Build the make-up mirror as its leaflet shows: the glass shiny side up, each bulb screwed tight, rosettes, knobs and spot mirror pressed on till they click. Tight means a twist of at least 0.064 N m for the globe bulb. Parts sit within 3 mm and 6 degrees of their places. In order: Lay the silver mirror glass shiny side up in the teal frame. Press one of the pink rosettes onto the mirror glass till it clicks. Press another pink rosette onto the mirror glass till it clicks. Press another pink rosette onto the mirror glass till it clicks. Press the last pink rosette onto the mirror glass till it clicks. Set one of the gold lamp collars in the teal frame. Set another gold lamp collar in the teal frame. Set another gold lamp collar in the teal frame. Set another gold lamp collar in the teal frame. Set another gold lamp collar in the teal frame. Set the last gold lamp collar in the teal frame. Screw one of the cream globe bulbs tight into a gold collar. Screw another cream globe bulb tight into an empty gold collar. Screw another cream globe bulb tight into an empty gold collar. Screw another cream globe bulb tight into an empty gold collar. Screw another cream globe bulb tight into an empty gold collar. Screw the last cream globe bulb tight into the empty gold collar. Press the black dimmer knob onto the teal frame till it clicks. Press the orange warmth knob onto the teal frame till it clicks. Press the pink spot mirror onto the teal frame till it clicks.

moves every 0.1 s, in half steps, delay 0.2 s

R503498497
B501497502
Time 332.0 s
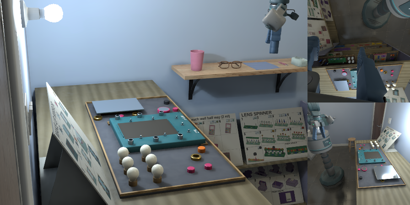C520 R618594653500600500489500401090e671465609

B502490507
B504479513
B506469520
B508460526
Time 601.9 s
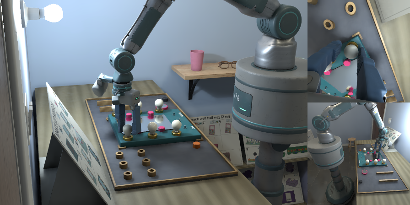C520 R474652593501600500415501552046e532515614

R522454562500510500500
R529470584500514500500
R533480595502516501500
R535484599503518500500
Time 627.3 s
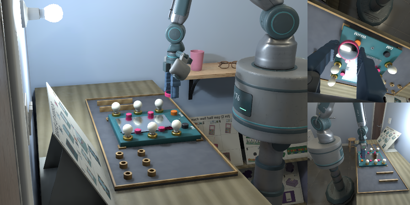C520 R523639646501600498540498408051e551484648

R535530433498452499500
R523544457498468499500
R513552477498484499500
R505544491
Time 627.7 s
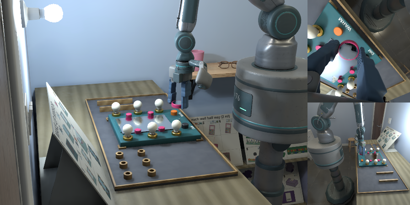C520 R531645630503600499572497431051e549486635

R501528498500498500500
R502512501
hold
R504500501
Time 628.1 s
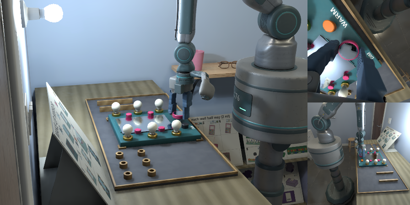C520 R531654628504600499575496434051e542495631

hold
hold
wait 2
R504500501
hold
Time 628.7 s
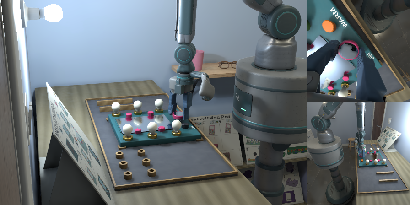C520 R532654628504600499575496434051e541495631

R504500501
hold
hold
hold
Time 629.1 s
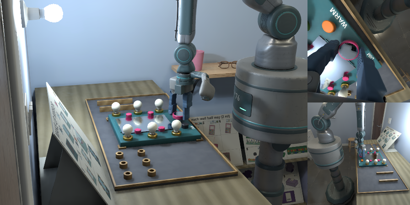C520 R532654628504600499575496434051e541495631

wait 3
R503502503
R503506503497500500500
R503508503
R503508503
R504510501
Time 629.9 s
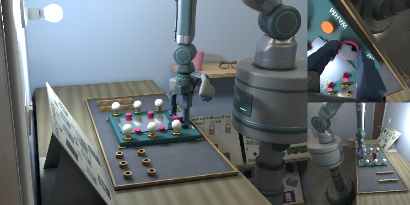C520 R532655628504600498575496434051e540496631

R506510499
R504512501
R504512501
R504512501
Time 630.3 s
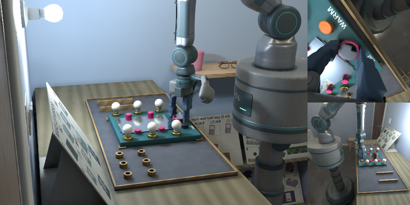C520 R532657628504600498575495434051e539498631

R504514501500500500500
R504518501498500499500
R502500501500500500500
R504500501498500499500
